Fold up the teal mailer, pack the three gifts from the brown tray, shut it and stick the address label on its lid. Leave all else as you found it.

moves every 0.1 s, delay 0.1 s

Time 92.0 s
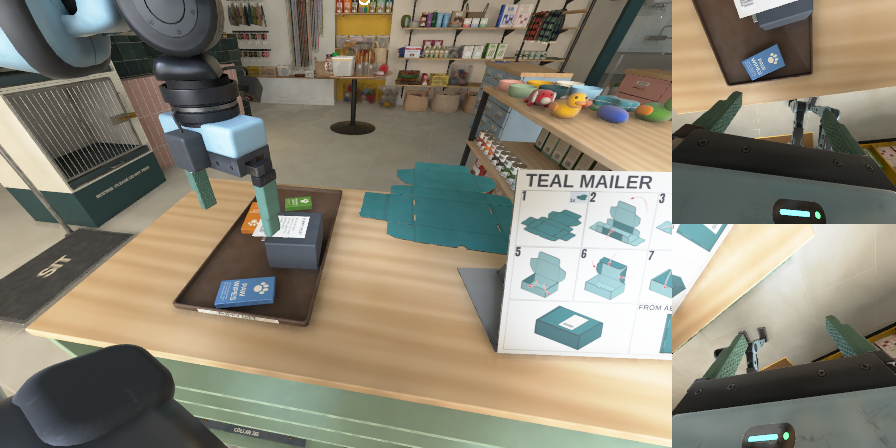C538 R650551243501600500587499450110e619502172 L470551315500600500587499450110e396494290 E530538

hold
R500498500 L500498500
R500492500e500494499 L500492500e500490497
R499483500e500486499 L500484499e501481495
R500477499e499481499 L500478499e501476494
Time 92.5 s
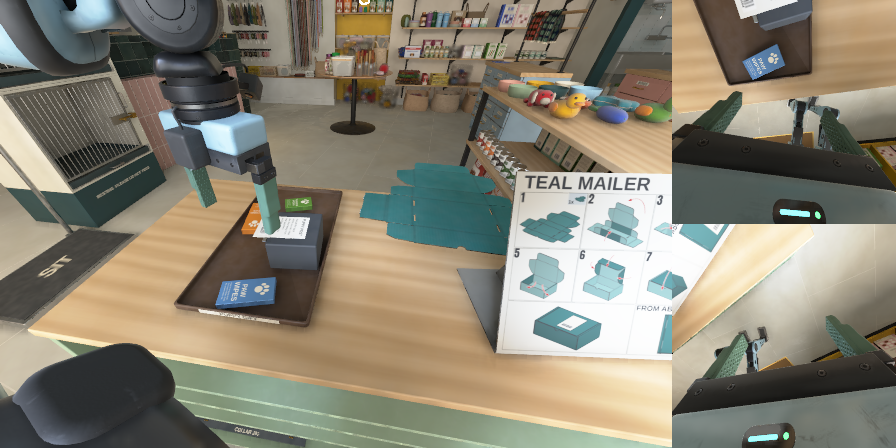C538 R650551243501600500587499450110e619503172 L471551315501600500587499450110e397494290 E530538

R500474499e498479500 L499475500e501476494
R500475500e498479500 L500475500e501476495
R500477500501500500500e498479500 L500476500501500500500e501477496
R500479500e498480500 L500479500e500479496
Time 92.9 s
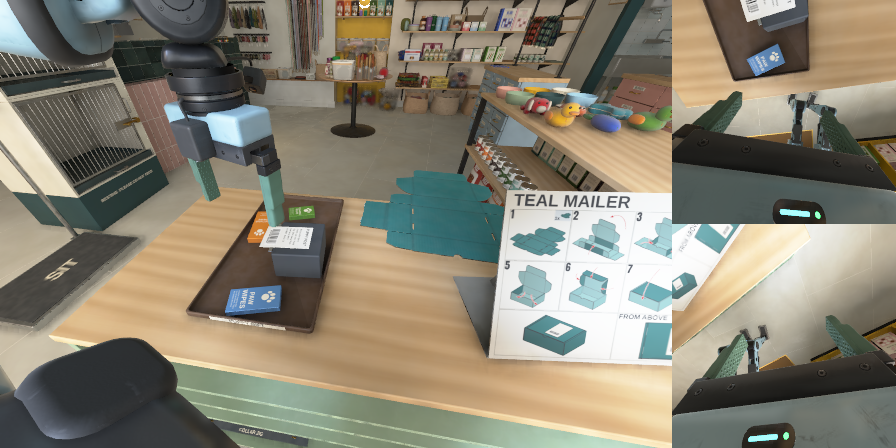C538 R652549245501600501587500450110e620502175 L472549317501600500587500450110e399491289 E530538

R500480500e498481501 L500480500e501480497
R500481500e499482501 L500481500e501480498
R500481500e499481501 L500480500e501479498
R500481500e499480501 L500481500e501478498
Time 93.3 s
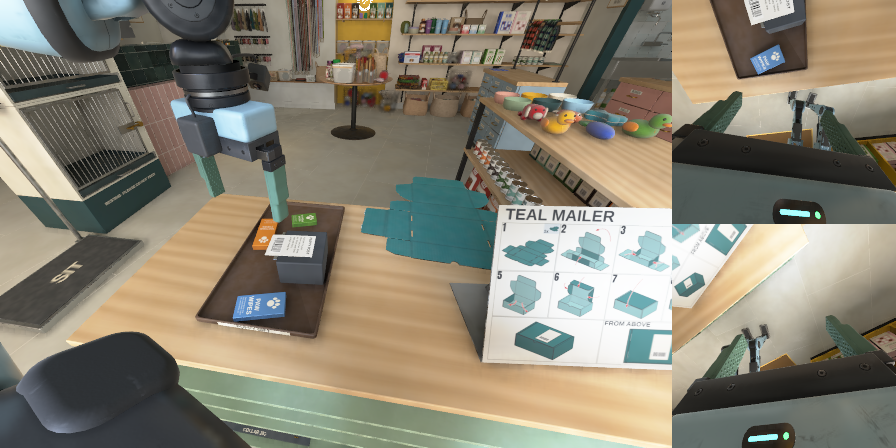C538 R653548247501600501587500450110e620503177 L473549319501600500587500450110e400492290 E530538

R500481500e499480502 L500481500e501478498
R500483501e499481502 L500483501499500500500e502478498
R501489501499500500500e500484502 L500490501e502481500
R501497501 Le501491501
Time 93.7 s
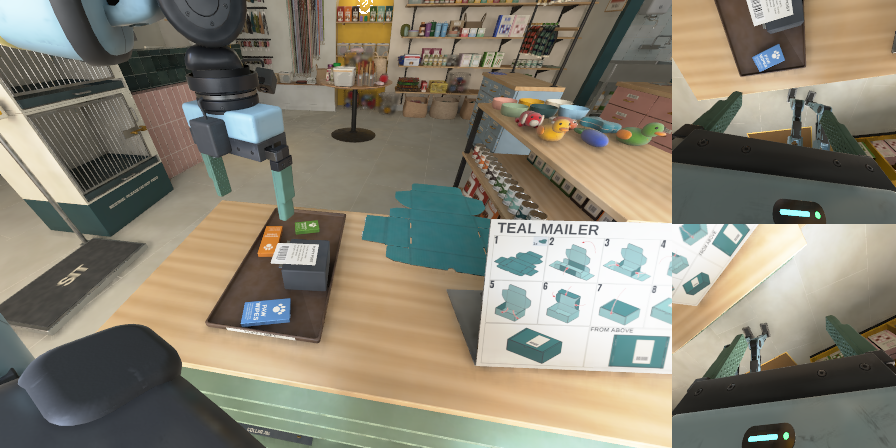C538 R654551250501600500587499450110e621504180 L475551322501600500587499450110e403491292 E530538

hold
hold
hold
hold
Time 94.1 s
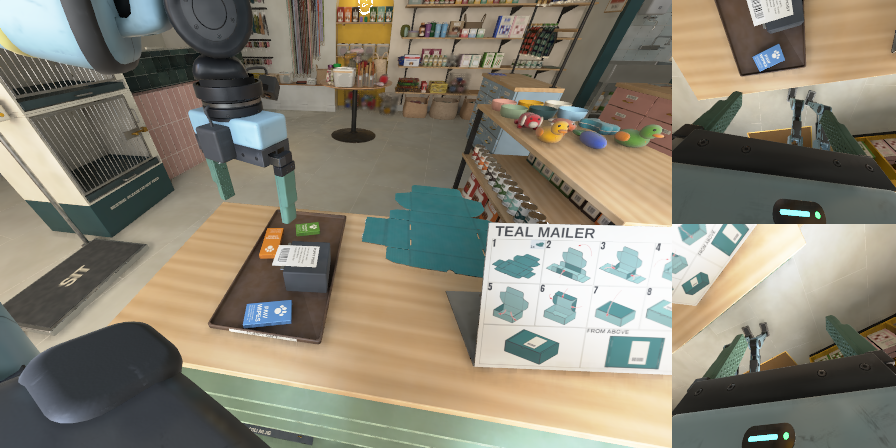C538 R654552250501600500587499450110e622504181 L475552322501600499587499450110e403492293 E530538

hold
R500500500 L501500501
L501500502501500499500
L501499504502500498500
L501499507503500496500
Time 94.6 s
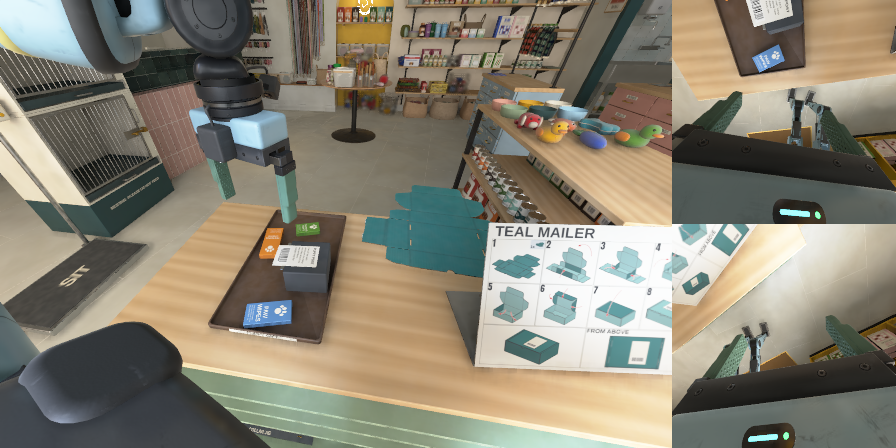C538 R654552250501600500587499450110e622504180 L475552323501600500587499450110e403492293 E530538

L501499510505500495500e494501497
L501499512506500494500e493500495
L502498514507500493500e492502495
L503497516508501492500e490504495
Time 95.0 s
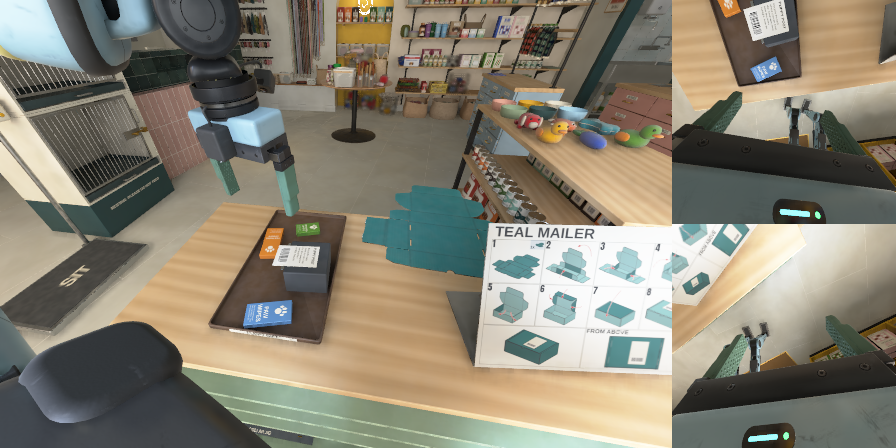C538 R654552251501600500587499450110e622504181 L476552327509599508587496450110e399493291 E530538

L503496518509501491500e489505495
L503495520510501490500e488505494
L503493522511502489500e486507494
L504490522513503488500e485508493
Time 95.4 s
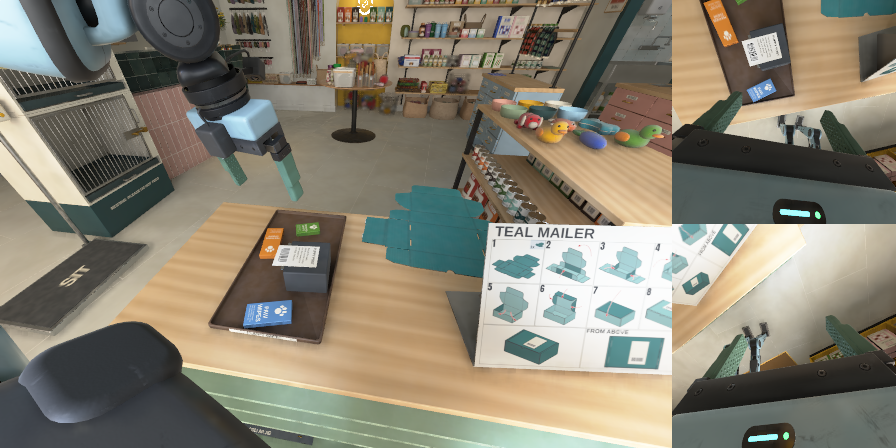C538 R654552250501600500587499450110e622504181 L477550336523595521585491448110e394495289 E530538

L504489522514503487500e484509493
L504487523515503487500e484510493
L504484523516504486500e484511492
L505481521517505486500e484513493
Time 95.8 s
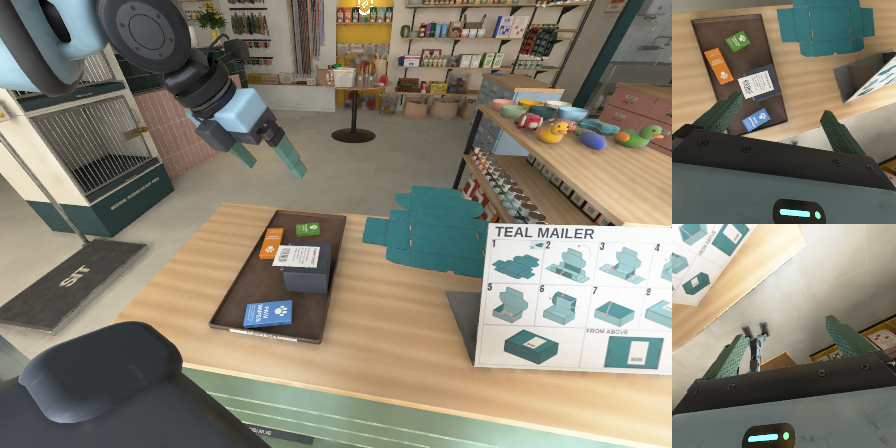C538 R654552251501600500587499450110e622504181 L478546345540584537581487443110e389499287 E530538

L505478519518506486500e483515494
L505475517519507485500e483516493
L505473515521508485500e484518494
L504469512524509486500e484520495
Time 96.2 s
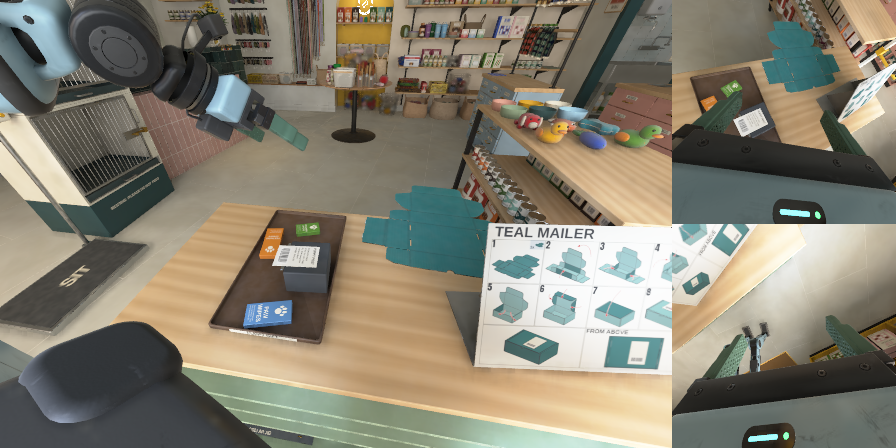C538 R654552250501600500587499450110e622504181 L480534354562557554571488431110e380507283 E530538

L502465509527510487500e484522496
L499462507532512489500e485525497
L497460504538512492500e486529499
L495461500542510496500e488530501
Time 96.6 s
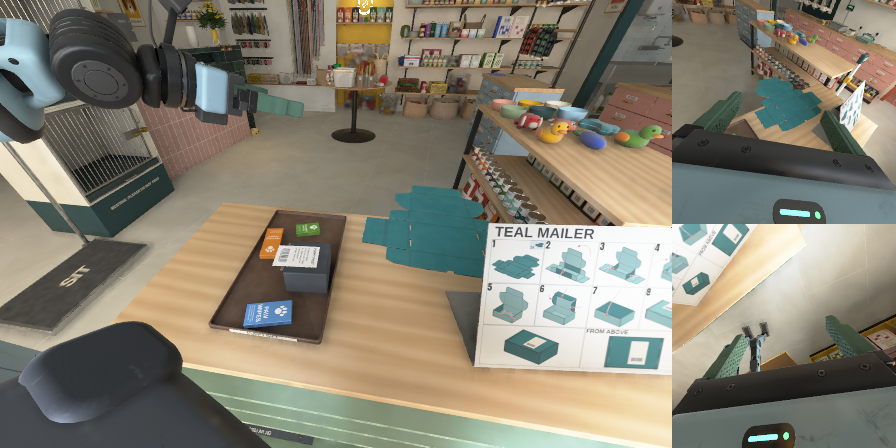C538 R654552251501600500587499450110e622504181 L480521358577525559560506420110e375514282 E530538

L495464495544509499500
L496468490546507501500
L497473485547506502500
L500479481547505503500
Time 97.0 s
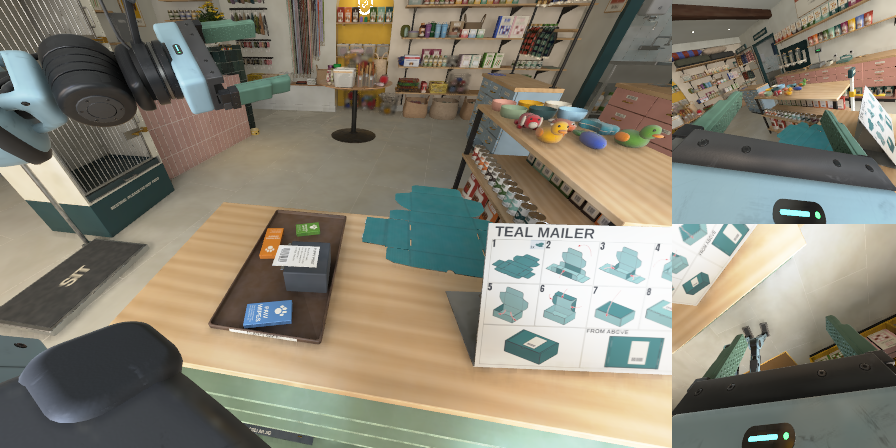C538 R654552250501600500587499450110e622504181 L478506356585486551549556433110e370527283 E530538

L504484475548505503500
L507490470548505503500e504527514
L510497467549505503500e506526515
L512504464549505503500
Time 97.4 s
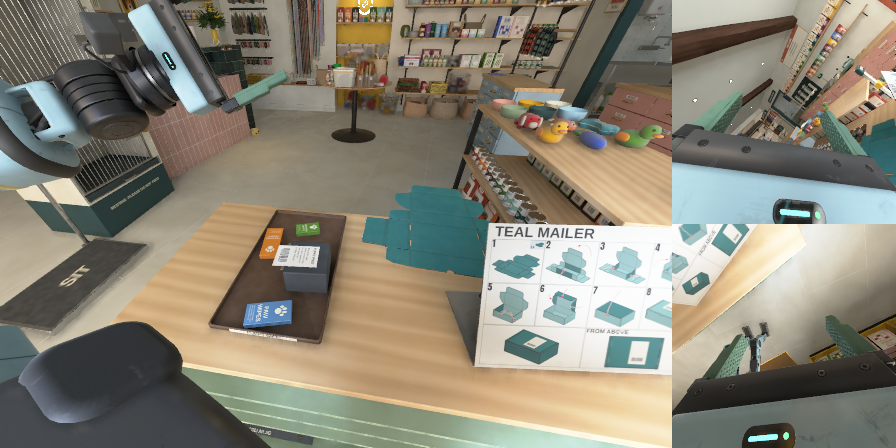C538 R654552251501600500587499450110e622504181 L479498344590461521541591493110e371541289 E530538

L514511462549505502500
Re500500499 L516516460549507501500e513520519
L517523461548508501500e515514520
L519529458551509501500e518513521
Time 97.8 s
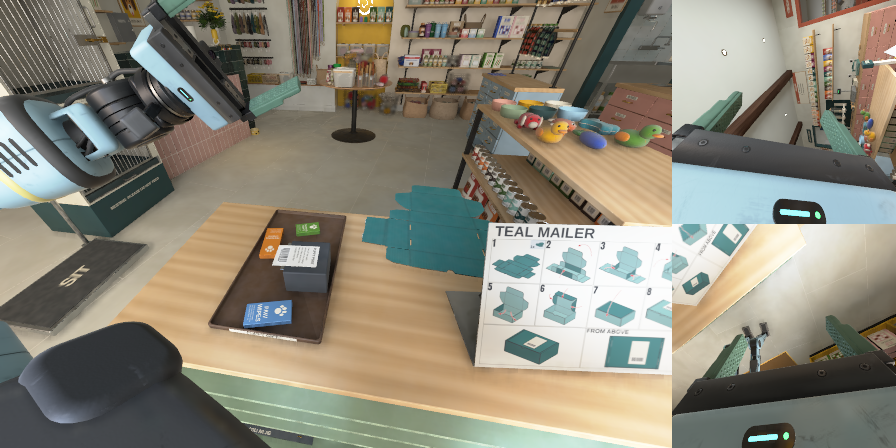C538 R654552250501600500587499450110e622504180 L484502330591461490539580545110e374548294 E530538

L518535462549510501500e519511521
L516539467546512501500e519508520
L514541470545513501500e519505519
L512543475544514501500e521502519
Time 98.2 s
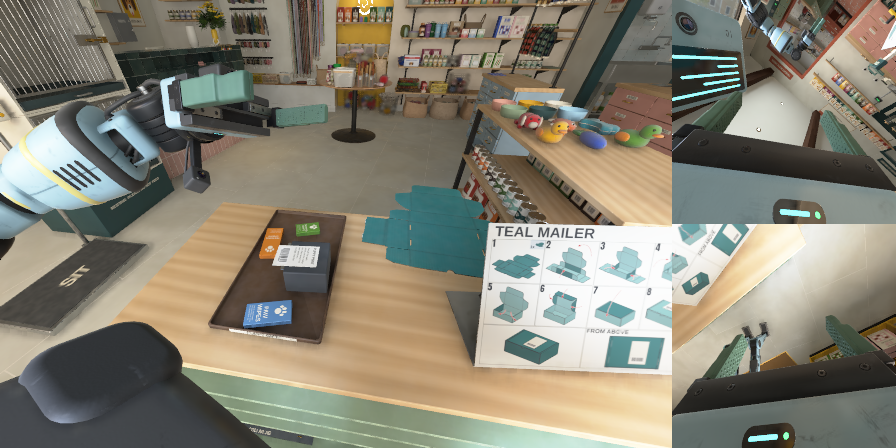C538 R654552250501600500587499450110e622504180 L493519312586488451550524583110e384553305 E530538

L510545481543516501500e522500519
L508546487541517502500e522497518
L506545492539518503500e520494516
L503542497537518503500e521494515
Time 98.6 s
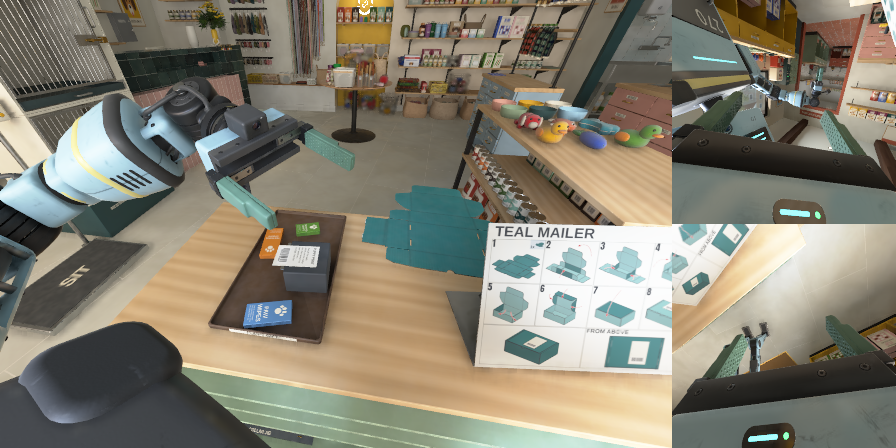C538 R654552250501600500587499450110e622504180 L497536305574522437567480572110e391553311 E530538

L501539503535518504500e522491514
L499536508533518505500e520489512
L497531512531518506500e520487511
L496527515529518507500e519488510
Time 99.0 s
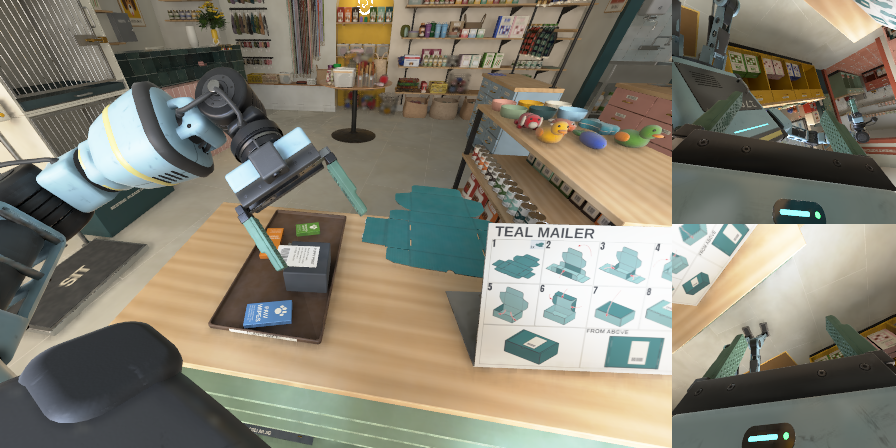C538 R654552251501600500587499450110e622504181 L498556306552563442585455527110e402548318 E530538

L495523517527517508500e519488509
L494518519525516508500e516487507
L494514520523515509500e515486506
L494510520521513509500
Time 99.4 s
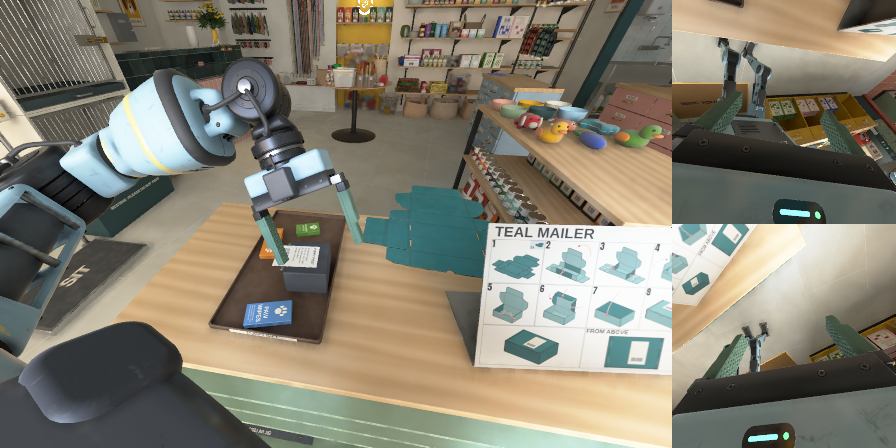C538 R654552250501600500587499450110e622504181 L496564312533585459591460491110e408544320 E530538

L494506520518512509500
L494503519516511508500e511488503
L495501517514510508500
L495500515513508507500
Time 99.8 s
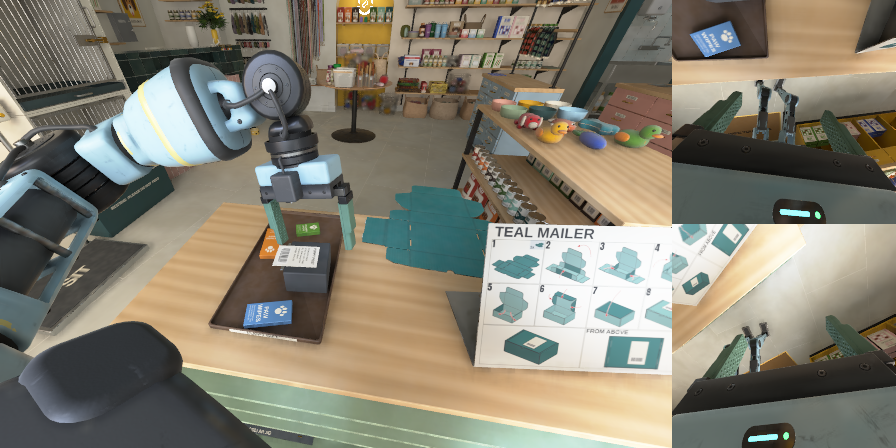C538 R654552251501600500587499450110e622504181 L493568322513598482591481463110e415538323 E530538

L496499513511506506500
L497498511509505506500
L497498509507504505500
L498498507505503503500
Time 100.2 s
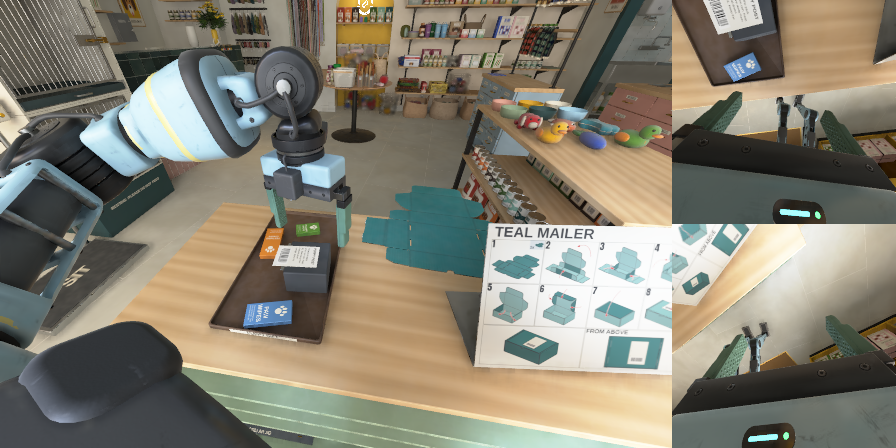C538 R654552251501600500587499450110e622504181 L491568327504600495588494453110e417536323 E530538

L499499504503502502500e501494499
L499500502
hold
hold
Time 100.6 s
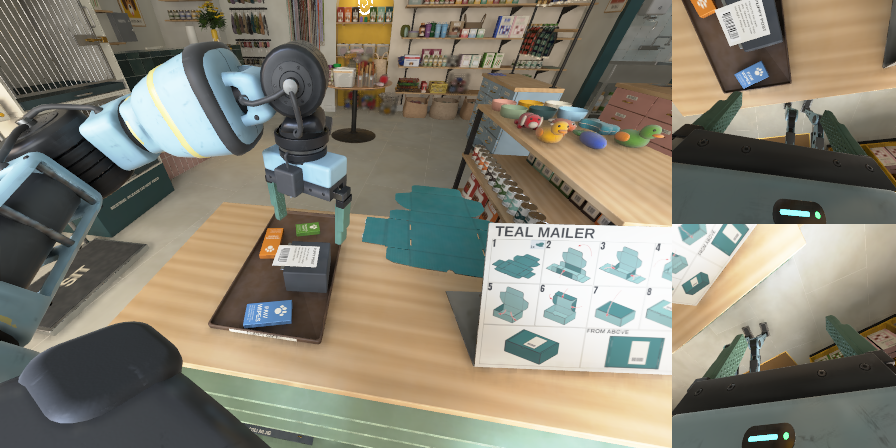C538 R654552250501600500587499450110e622504180 L490567328500600500587500450110e418534323 E530538

hold
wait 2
R502499499501501499500
R503498499502501499500
R505498498503502498500
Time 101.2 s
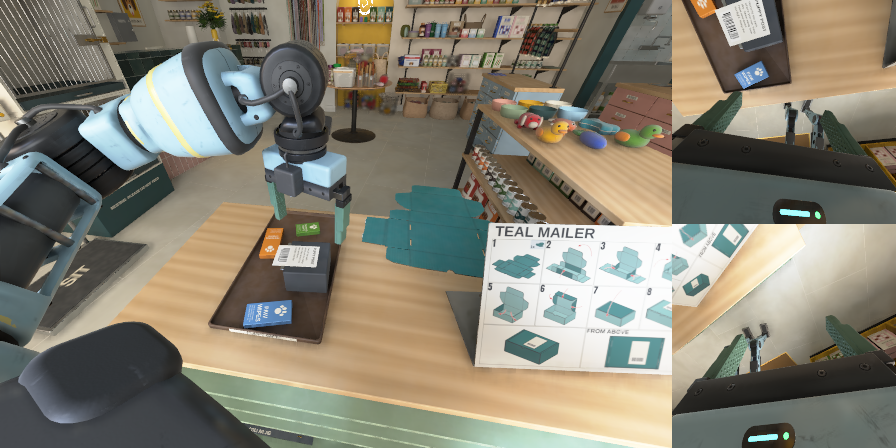C538 R655551250502600501586499449110e622504180 L490567328500600500587500450110e418534323 E530538

R506497498504503497500
R508496498505503497500
R509495498506504496500
R510494497507505495500e498499485
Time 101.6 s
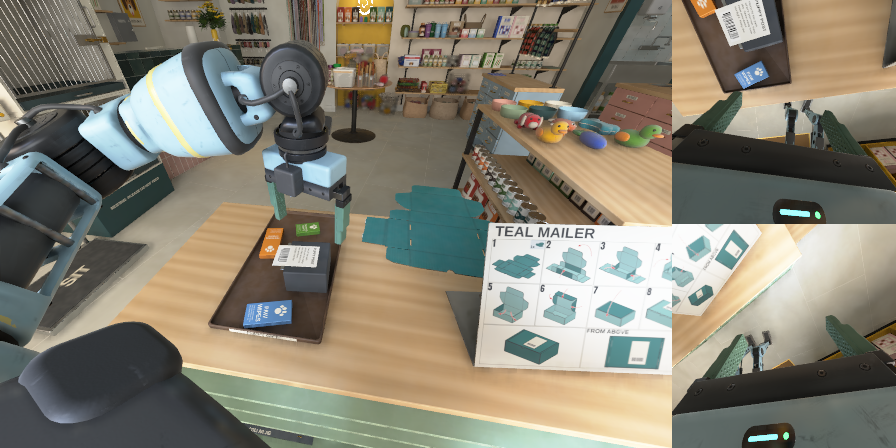C538 R658550249507599509583499445110e622505175 L490567328500600500587500450110e418534323 E530538

R511493497509505495500e498500483
R511492497510505495500e499503481
R512492497511505495500e500505480
R513491498512505495500e500506479
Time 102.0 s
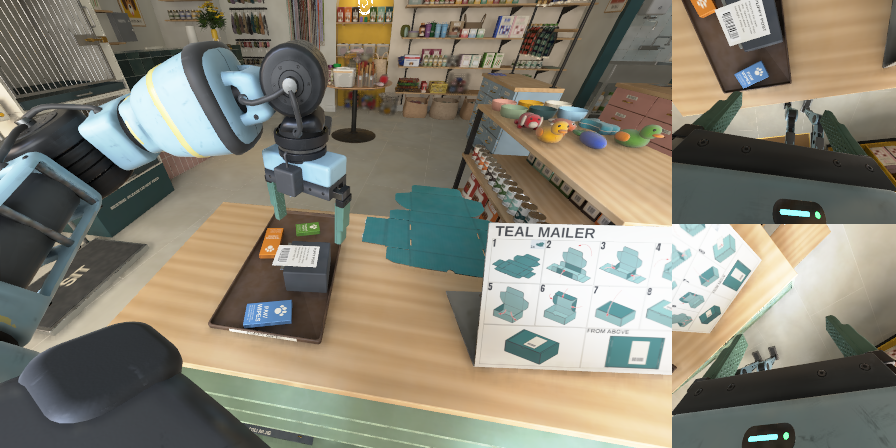C538 R663547248514597520579501439110e622505169 L490567328500600500587500450110e418534323 E530538

R513490498513506494500e500508478
R512489499514506494500e499510477
R510488501516505495500e499512477
R509486503517505495500e500514478
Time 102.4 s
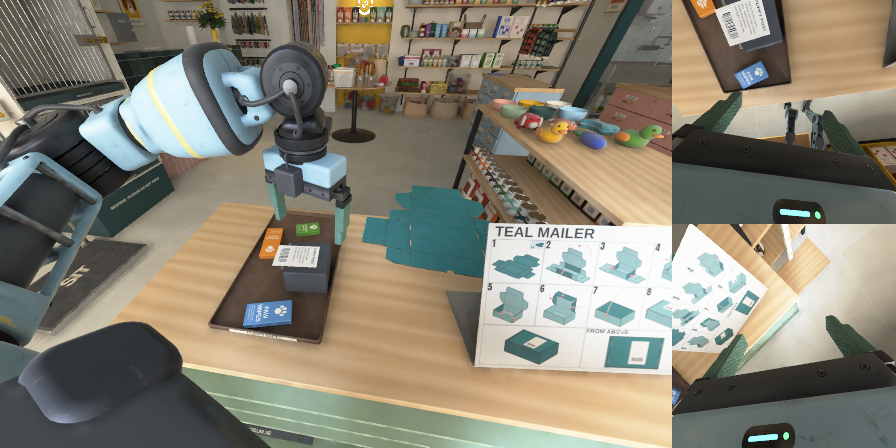C538 R669542248526588540574509433110e621510157 L490567328500600500587500450110e418534323 E530538

R508484504518505495500e500517478
R506483505520504495500e500519478
R503481508521503495500e501522480
R499477510522501496500e502523483
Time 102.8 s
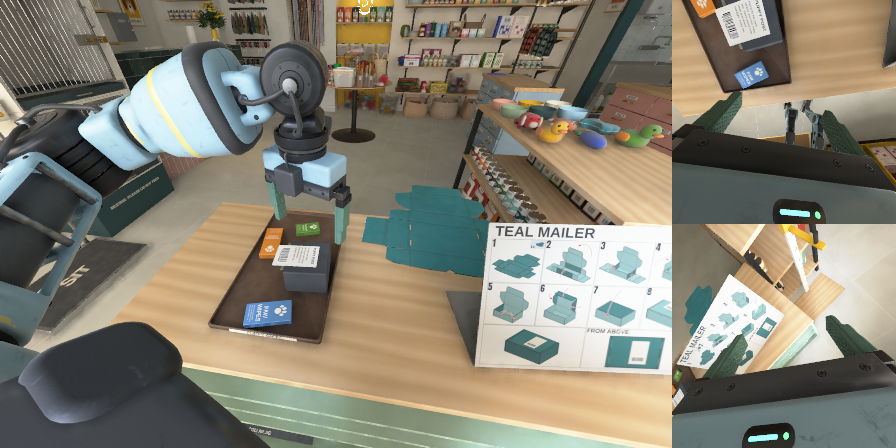C538 R671534250535570562571523434110e621518148 L490567328500600500587500450110e418534323 E530538

R496475512523500496500e502525485
R493472514524499495500e503527488
R490469515525497493500e503528490
R489465515525495489500e504528494
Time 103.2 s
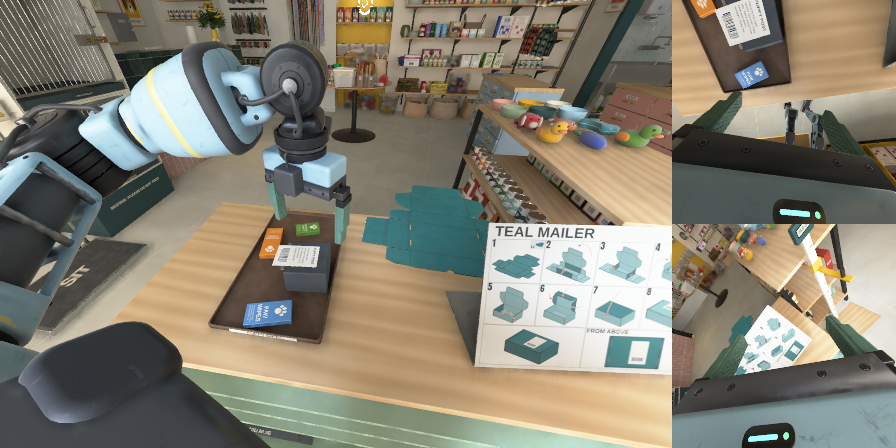C538 R669524255538545581574538444110e622526144 L490567329500600500587500450110e418534323 E530538

R489464515523494481500e505529498
R492466514518494472500e505524502
R496472512512496464500e504520502
R498478509507498458500
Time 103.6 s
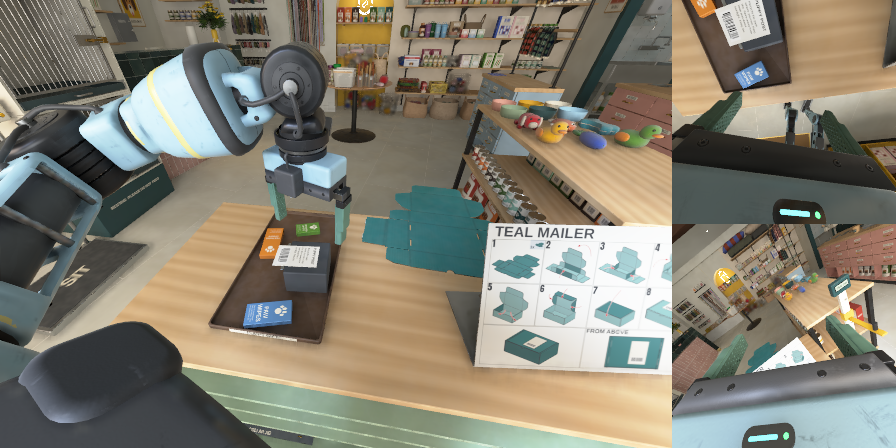C538 R665508261538502593591518463110e624539143 L490567329500600500587500450110e418534323 E530538

R497484507504499456500
R495488507502500454500
R490491507501501453500
R483494509501500454500
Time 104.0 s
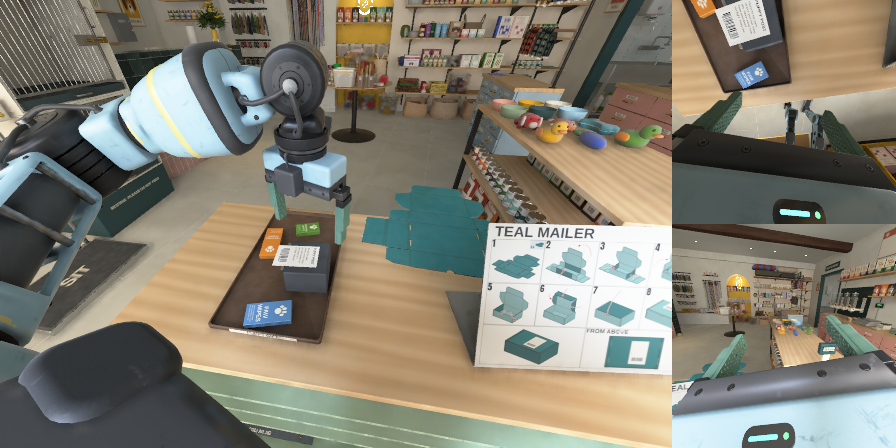C538 R663502264530478593586464463110e625542144 L490567329500600500587500450110e418534323 E530538

R473494510503498454500
R463494511505494454500
R451494511507491455500e507509514
R440496511509488457500e507509518
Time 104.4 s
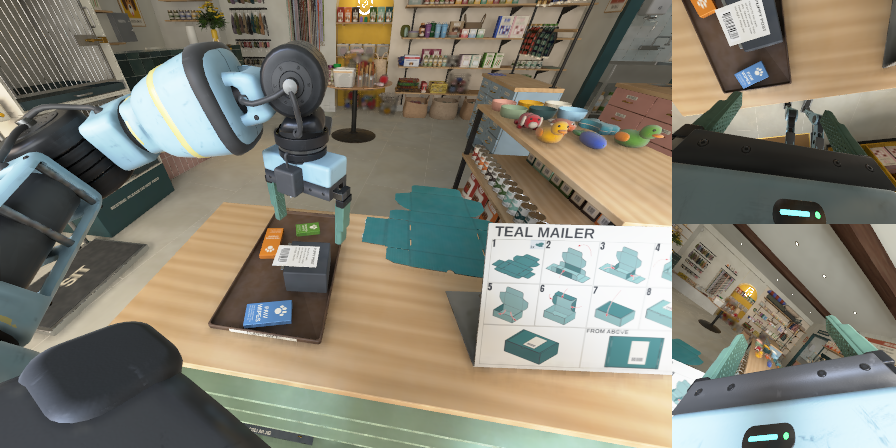C538 R649500268503460592545419463110e627548148 L490567329500600500587500450110e418534323 E530538

R434501510509485459500e507511520
R431507508509483460500e508508525
R431513505509482461500e507505524
R432519502508482461500e507500527
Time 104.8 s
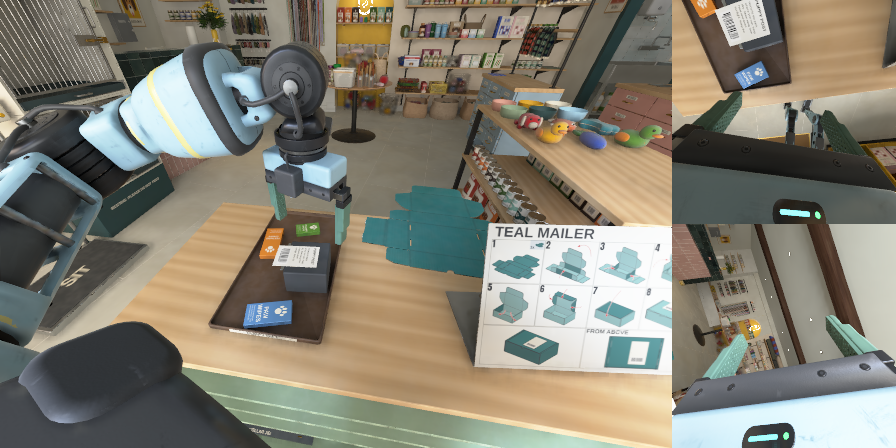C538 R616502272451463579494411454110e631553159 L490567328500600500587500450110e418534323 E530538

R437525500507482461500e506497526
R442531498506481462500e505495526
R450535497506481463500e504492525
R458539496505482463500e504491526
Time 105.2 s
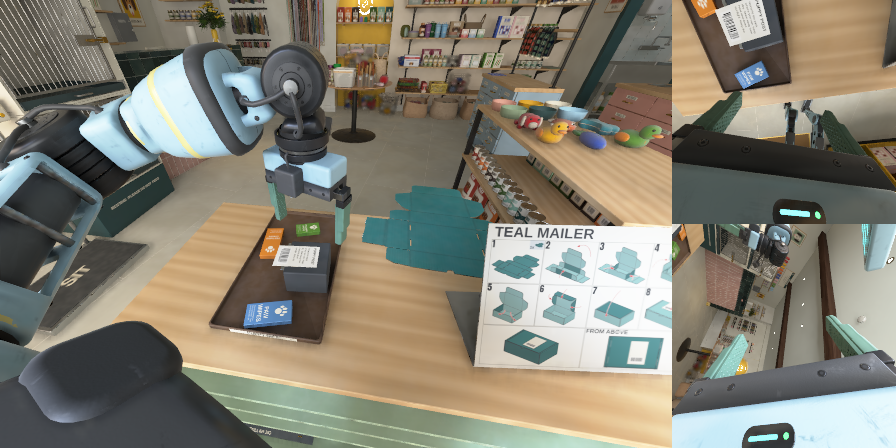C538 R594514272421489561465427442110e633552168 L491567329500600500587500450110e418535323 E530538

R467541494503483463500e503489524
R476540493502483464500e501485523
R484538493501483465500e500481522
R493538493500485467500e499481521
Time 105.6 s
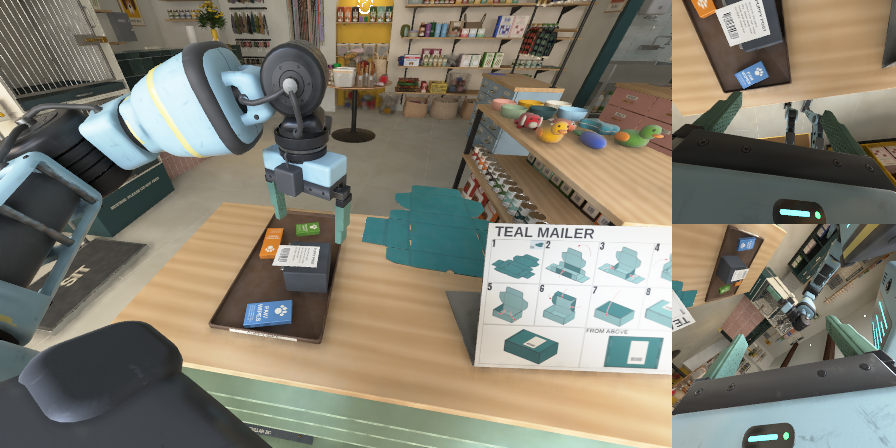C538 R581531270414533539449455427110e634547178 L491567329500600500587500450110e418535323 E530538

R501534493499486468500e499483518
R507528493499487469500e498482517
R511525494498489471500e497482515 Le500501500
R515519494497490472500e496479512
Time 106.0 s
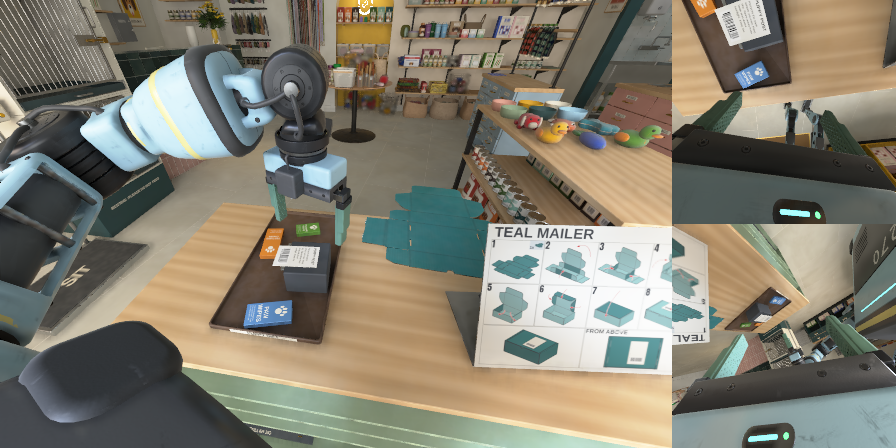C538 R582545267433571522449479417110e633540186 L491568329500600500587500450110e418535323 E530538

R518515495496491474500e496481511
R519510495496492476500e496484511
R520506495496494478500e496485508
R520504495496495480500e495484508
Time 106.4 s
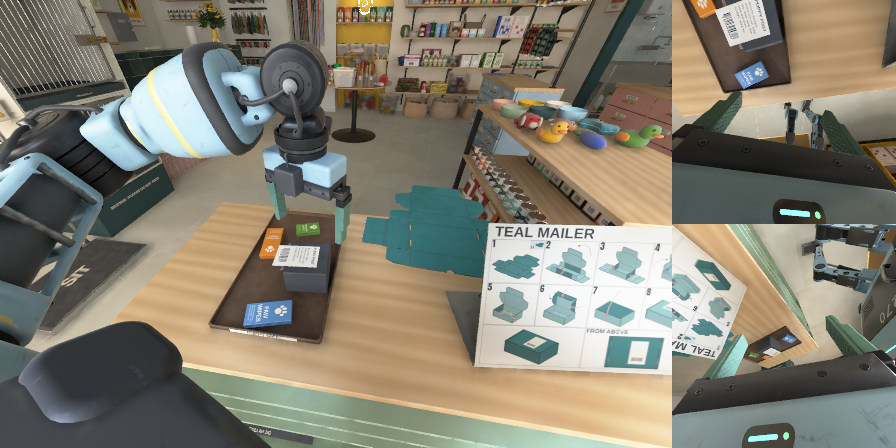C538 R590551264462592511455492411110e632531191 L490567329500600500587500450110e418535323 E530538

R518501496496496482500e495485508
R516498496497496484500e496487505
R515498496497497486500e496489505
R513498497497498489500e497492503
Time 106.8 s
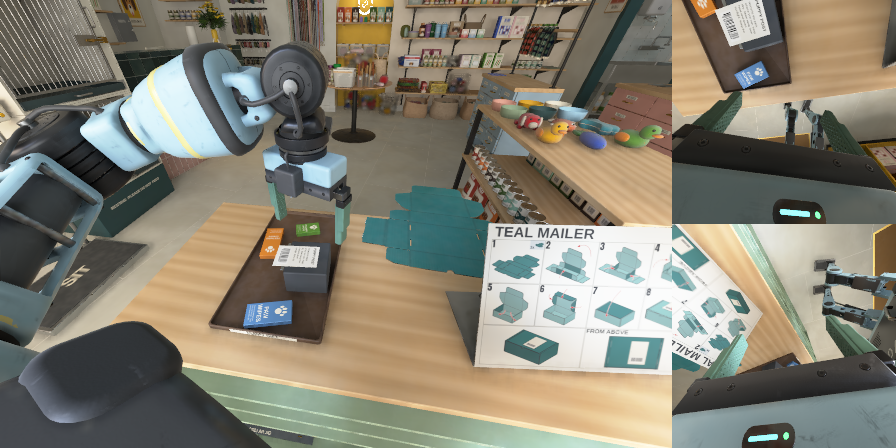C538 R597551262486599504459498409110e630525193 L490567329500600500587500450110e418534323 E530538

R510497497497499491500e497493504
R507497498498499493500e498494501
R505498499499499495500
hold
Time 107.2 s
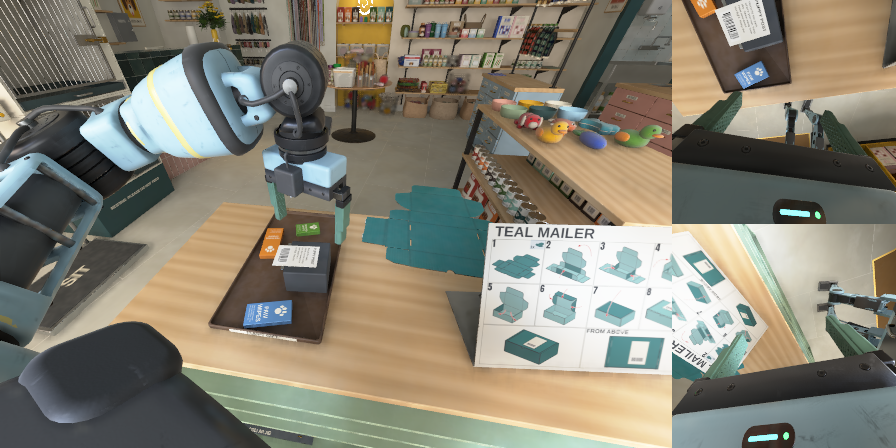C538 R602550261500600500461500408110e629521195 L490567329500600500587500450110e418534323 E530538

hold
hold
B501498501
B503495503
B505491506
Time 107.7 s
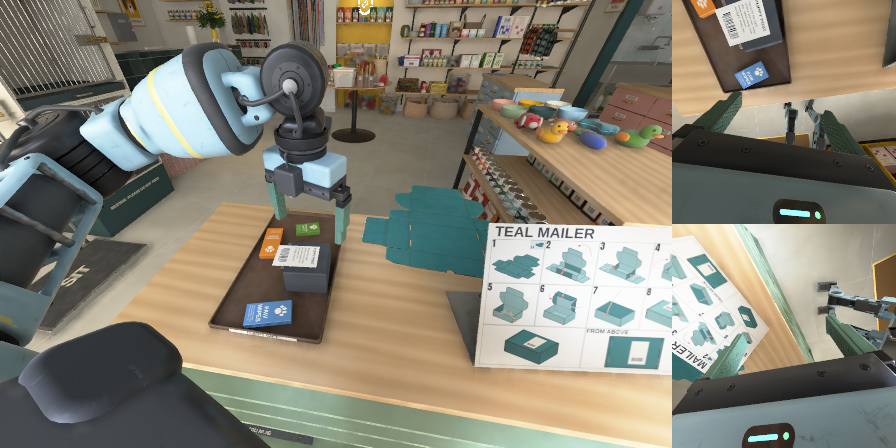C538 R602549261500600500461500408110e629521195 L490567329500600500587500450110e418534323 E530538

B508487509
B510483512
L501500500 B512480514
B514476516
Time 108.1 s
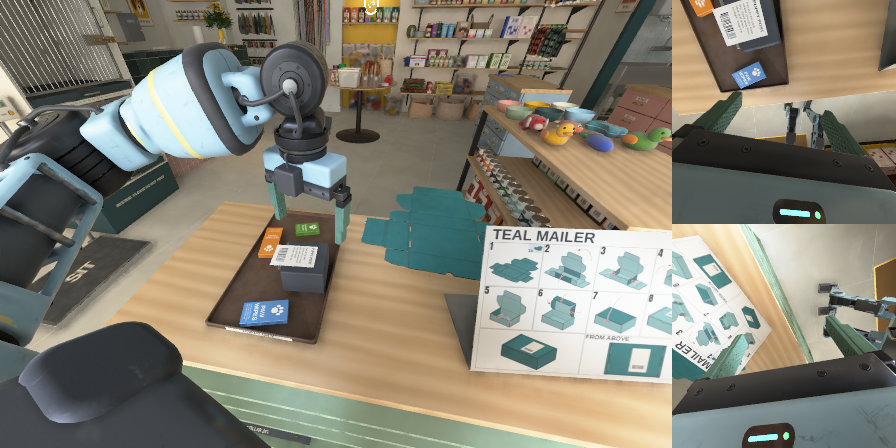C538 R602549261500600500461500408110e630521195 L490567329500600500587500450110e419534323 E530538

B516473518
B518470520
B520468522
B521467523
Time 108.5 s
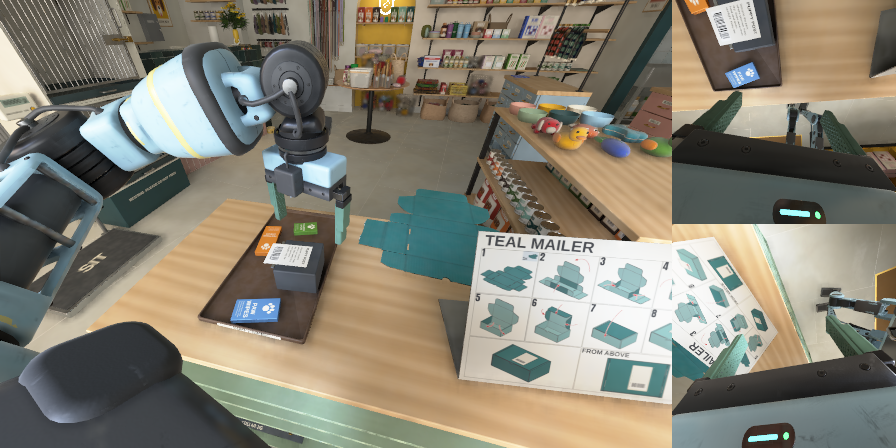C538 R602549261500600500461500408110e631521196 L490567328500600500587500450110e419534323 E530538

B521465524
B522463525
B523463526
B523463526
